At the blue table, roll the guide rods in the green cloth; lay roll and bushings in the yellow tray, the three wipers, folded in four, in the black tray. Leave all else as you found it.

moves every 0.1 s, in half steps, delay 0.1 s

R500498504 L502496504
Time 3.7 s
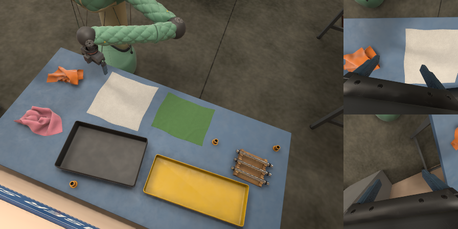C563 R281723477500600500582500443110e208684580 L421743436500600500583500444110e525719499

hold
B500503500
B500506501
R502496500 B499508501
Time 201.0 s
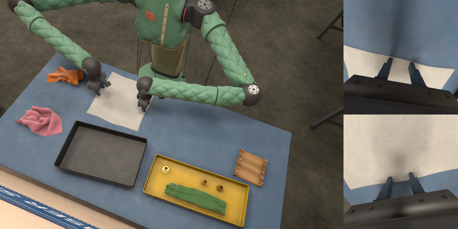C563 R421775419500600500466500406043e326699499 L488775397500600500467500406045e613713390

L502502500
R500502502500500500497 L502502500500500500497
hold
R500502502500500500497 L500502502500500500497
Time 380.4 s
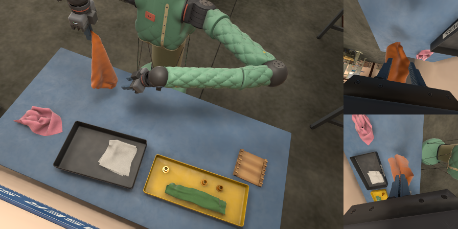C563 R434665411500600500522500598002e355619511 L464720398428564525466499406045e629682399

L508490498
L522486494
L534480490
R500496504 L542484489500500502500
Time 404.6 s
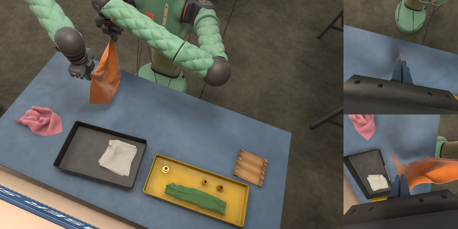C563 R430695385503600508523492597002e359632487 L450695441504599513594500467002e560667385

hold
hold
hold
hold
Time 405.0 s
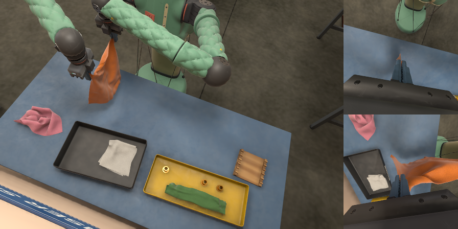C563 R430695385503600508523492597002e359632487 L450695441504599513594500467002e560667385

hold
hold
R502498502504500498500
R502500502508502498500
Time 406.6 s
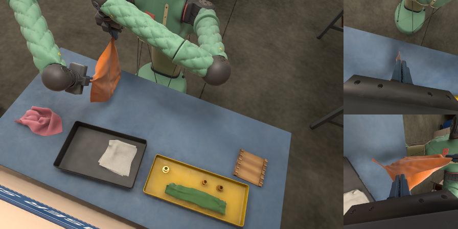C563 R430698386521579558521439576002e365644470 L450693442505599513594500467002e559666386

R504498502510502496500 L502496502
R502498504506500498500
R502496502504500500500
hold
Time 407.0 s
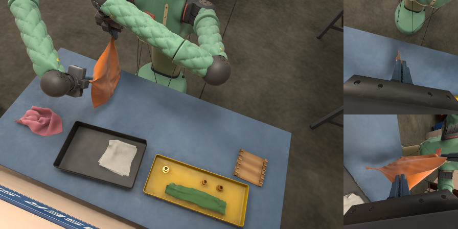C563 R430699386523574563520433572002e366646468 L450693442505599513594500467002e559665386

hold
hold
hold
hold
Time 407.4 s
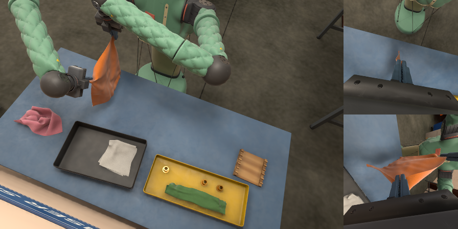C563 R430698386523574564520433571002e366646467 L450693442505599513594500467002e559665386

hold
R502498504
hold
R500496502
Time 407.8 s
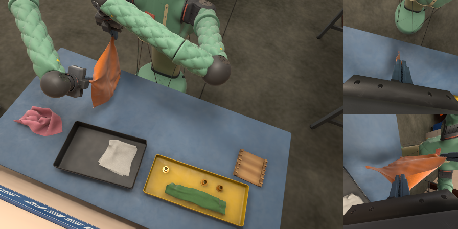C563 R430699386523574564520433571002e366646467 L450693442505599513594500467002e559665386

hold
hold
hold
hold
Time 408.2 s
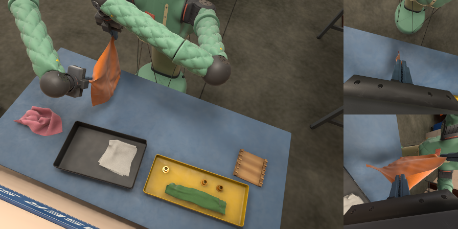C563 R430698386523574564520433571002e366646467 L450693442505599513594500467002e559665386

hold
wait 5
R502498502
R504502502 L502500502
R504508504 L502504502
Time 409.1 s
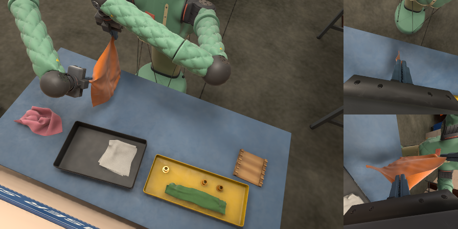C563 R430699386523574564520433571002e366646467 L450693442505599513594500467002e559665386

R504518504498500500500 L504508502
R506528502 L506514500
R510536502 L508520498
R512542502498500502500 L510524496
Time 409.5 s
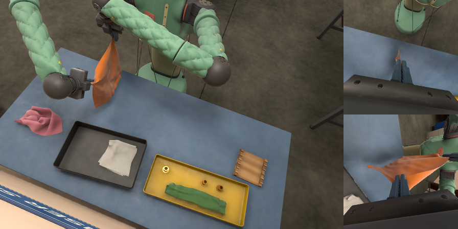C563 R431704386523574563520433572002e365648467 L451695442505599513594500467002e560667385

R514542500 L512526496
R516540500 L514526496e518520494
R516540500498500500500 L516526496e520522494
R518538500496500502500 L518524496
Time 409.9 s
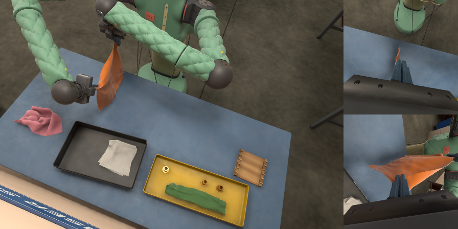C563 R434713386522575562520434572002e365651465 L453702441505599513594500467002e562670384

R520538498494500502500 L520528494
R522534496494500502500 L524528490
R526534494494500502500 L528530490
R528536494494500502500 L532530490
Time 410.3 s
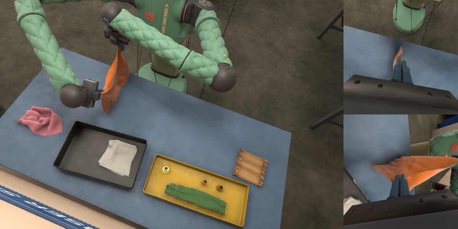C563 R438722385521578559521437575002e366654463 L458708439505599513594500467002e567674383

R530534494494500502500 L534530488
R528532494492500502500 L534532488
R528530494490500504500 L532530488
R528530492490500504500 L530528492500502502500
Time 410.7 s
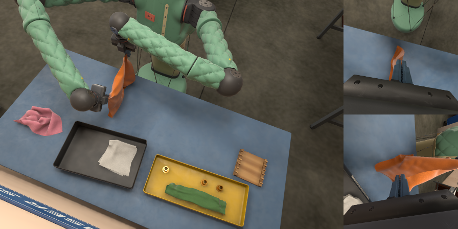C563 R444730384520581555522441578002e368656460 L465715436505599513594500467002e575679383

R526530492490500504500 L528528492502502504500
R526528492488500504500 L528528492502500506500
R526528492488500504500e520508480 L528528492502500506500
R526528492488500504500 L528528492502500506500
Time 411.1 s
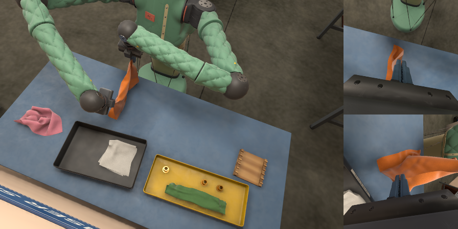C563 R449737382517585549524448582002e371657457 L471722434501599515594504466002e584686383

R526526490486500504500 L530528490
R524526490486500504500 L530528490500500504500
R524526492488500504500 L528528492502500506500
R526526492488502504500 L526528492
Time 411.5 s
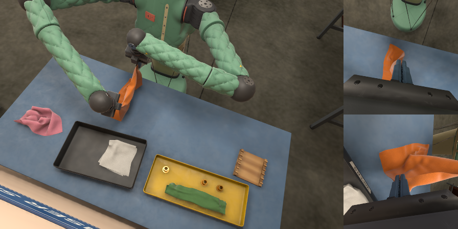C563 R455743379514590541525457587002e374656455 L478729432498599515594508466002e595692384

R526526490486500506500 L528528492502500504500
R526524492486500506500 L528528492
R526524492484500506500 L530528492500500502500
R526524490484500504500 L528528492500500502500
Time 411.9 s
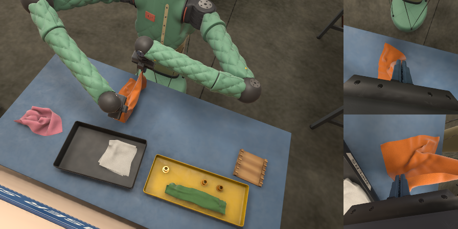C563 R461749377511594532527466590002e378656452 L484736429495598517594511466002e605698387

R526524490484500504500 L528526492500500502500e542522515
R526524490484500506500 L528528490500500502500e544520517
R526522490484500506500e530502480 L528528492
R526522490484500506500e530500478 L530526492500500502500
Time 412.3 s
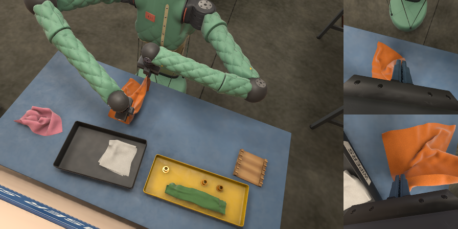C563 R467755374507597521528478593002e382655450 L490742427493598517593512467002e614702390

R524518490484500506500 L528522492
R522524494484500506500 L526526494502500502500
R518514494488500504500 L518518494
R514508494490500502500 L514512496
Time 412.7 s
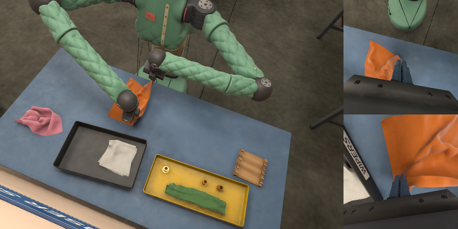C563 R473760372503599510528489595002e388653448 L497748425492598518593514467002e623705394

R508506498494500502500 L510508498
R504502500496500502500 L506504500
R502500502
hold
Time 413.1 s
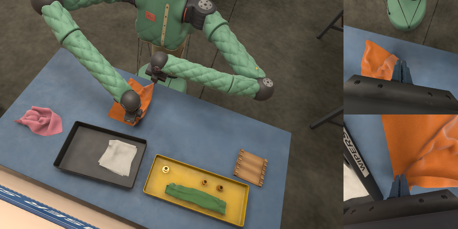C563 R474762371502600506528493596002e390652447 L499750424492598518593514467002e626706395

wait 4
R498496502 L496496504
R496496502 L494496504
L496498504
L498498504
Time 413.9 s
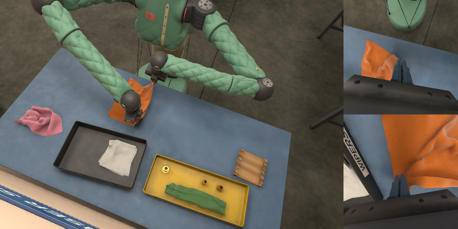C563 R474762371502600507528493596002e390652447 L498750424492598518593514467002e626706395

hold
hold
R502492502 L500494502
R504486502502500498500 L502488502
R508476500504498498500 L504480500498500498500
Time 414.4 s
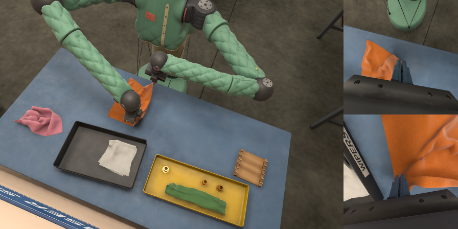C563 R474761371502600507528493596002e390652447 L498750425492598518593514467002e626706395

R510466498506498496500 L508472500
R516456496508496496500 L510464498498500496500
R516450494510496494500 L512458496498500496500
R520448494512496494500 L512456498498500496500
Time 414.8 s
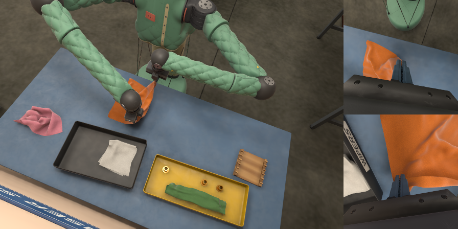C563 R477755370504599511527488596002e391651447 L500745424493598517594512467002e626704396

R518450496512496494500 L514456498498500494500
R520448496510496496500 L514452498498500494500
R518448494510496496500 L514452498498500496500
R518448494512496494500 L514454498498500496500
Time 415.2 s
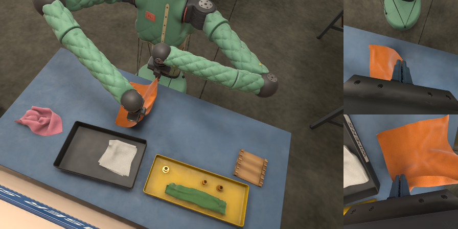C563 R481745369507598520523479595002e393651446 L503735423497599516594508467002e627699396

R518448496514496492500 L514452498498500496500
R516448496514496492500 L512450498498500496500
R516448496512496492500 L512450498498500494500
R518448496512496494500 L512452498
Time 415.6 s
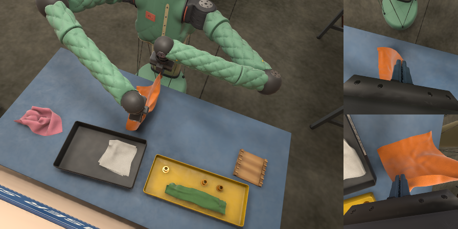C563 R485734367511595529519469593002e397652444 L506726422499599514594505467002e628694397

R518448496514494494500 L514450498498500496500
R518446494514494492500 L516448498498500496500
R516446494512496492500 L514448500498500496500
R516448496512496494500 L512450500500500496500e504478506
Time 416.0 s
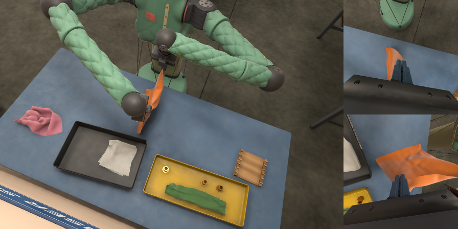C563 R489723365514591539514459590002e401653441 L510715421502599513594502467002e629689398

R518448498514496494500 L514450498
R516448496514498494500 L516452498
R514452496512498494500 L514454500
R514458498510498494500 L510458500
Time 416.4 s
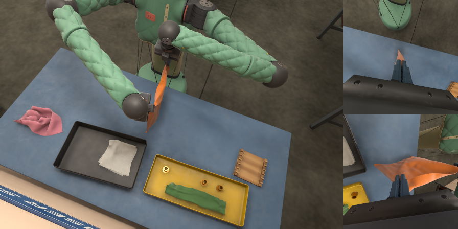C563 R493713364517586548510450586002e407653439 L513705420504599513594501467002e631684400

R510464498508500496500 L508466500
R508470498506500498500 L508472500e508490508
R506476500506500498500 L506478502e512486510
R504484502504500498500 L504482504e508488508
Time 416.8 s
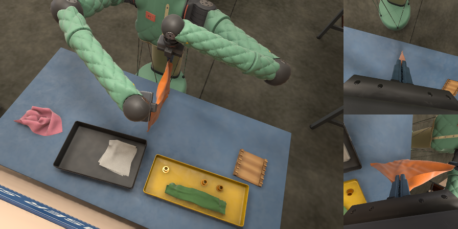C563 R496705363519582553508445583002e411654438 L516698419504599513594501467002e632680402

R500488504502500498500 L502488502e508488508
hold
L498496502
R500498502
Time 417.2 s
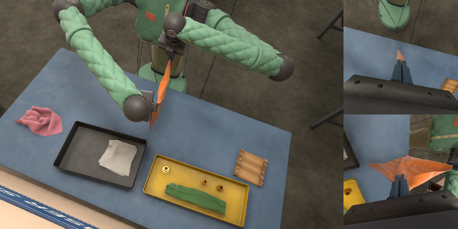C563 R496703363520581555507443582002e412654437 L516696419504599513594501467002e633676404

hold
hold
hold
hold
